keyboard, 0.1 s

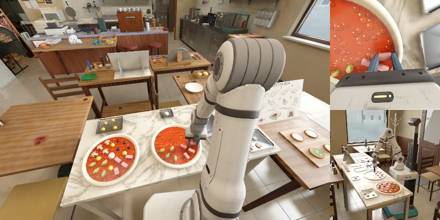R 166 650 419, 1 100 1, 100 -1 -7, 35. Base. Camera 1535, 0 67 74, 100 0 0

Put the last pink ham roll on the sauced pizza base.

> z5
